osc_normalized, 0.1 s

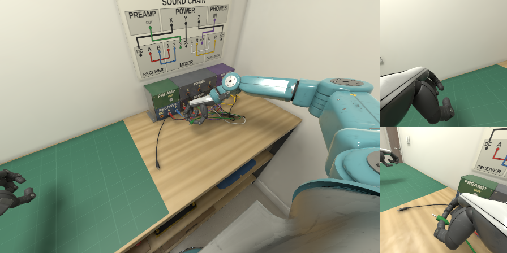R 503 -283 99, -24 47 -85, 90 44 0, 1, tips 20 35 106, 20 57 108, 6 46 62. L 525 244 119, 38 -28 -88, -90 -32 -29, 12, tips 17 -28 107, 17 -66 108, 6 -44 74. Base. Head -33 45. Camera 150 -42 510, 59 -39 -71, -55 -84 0

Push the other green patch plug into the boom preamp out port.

[0.000, 0.000, 0.000, 0.000, 0.000, 0.000, 0.99, 0.000, 0.000, 0.000, 0.000, 0.000, 0.000, 0.000, 0.000, 0.000, 0.000, 0.000, 0.000, 0.000, 0.000, 0.000, 0.76, 0.000, 0.000, 0.000, 0.000, 0.000, 0.000, 0.000, 0.000, 0.000, -0.001, 0.022, 0.006, 0.000, 0.000]
